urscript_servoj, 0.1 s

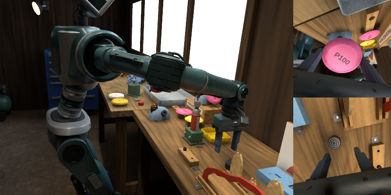R joints 93 80 -108 91 -90 76 -71, 408 -500 75, -1 0 -100, -99 16 1, 58. L joints 69 44 -75 81 -53 76 -108, 475 122 134, -26 -75 -61, 77 -54 34, 89. Torso joints 437. Base. Camera -176 -1015 466, 43 85 -29, 90 -44 4
servoj([1.6280, 1.4024, -1.8888, 1.5842, -1.5648, 1.3190, -1.2336]) # right
rq_move(122) # right
servoj([1.1983, 0.7731, -1.3101, 1.4070, -0.9289, 1.3255, -1.8836]) # left
rq_move(48) # left
set_torso([0.437])
set_base([0.000, 0.000, 0.0000])

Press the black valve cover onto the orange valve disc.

servoj([1.6932, 1.3402, -2.0240, 1.4657, -1.5156, 1.2474, -1.2425]) # right
servoj([1.2124, 0.7775, -1.3226, 1.4125, -0.9181, 1.3225, -1.8815]) # left
rq_move(71) # left
set_torso([0.434])
